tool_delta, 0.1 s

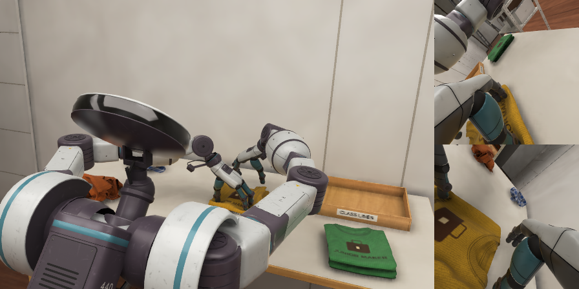R 158 636 1582, 15 96 25, -86 0 52, 98, tips 21 -1 154, 30 117 155, 6 117 154. L 74 660 1380, 12 97 22, -90 1 44, 100, tips 22 2 153, 30 -118 155, 6 -118 154. Base. Camera 1487, 1 30 96, 100 -3 0

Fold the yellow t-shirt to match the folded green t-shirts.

R489496486501496503500t500500500i500500500m500500500 L501500503499500500499t501499500i501501499m500501500 B500500500
